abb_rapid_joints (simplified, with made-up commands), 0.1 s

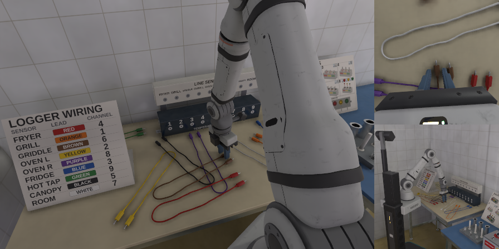R joints 30 37 123 -23 19 91, 429 -243 21, -3 -13 -99, -99 16 1, 27. Torso joints 561. Base. Camera 70 199 568, 65 -49 -58, -63 -78 -5
MoveAbsJ [29.7,37.1,123.2,-23.2,18.8,91.3], v10, fine, tool0;
g_MoveTo 27.1;
Set_torso [561.0];
Set_base [0.0,0.0,0.0];

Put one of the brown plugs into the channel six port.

MoveAbsJ [29.7,37.9,123.2,-24.2,18.0,92.5], v60, fine, tool0;
Set_base [0.3,0.0,0.0];
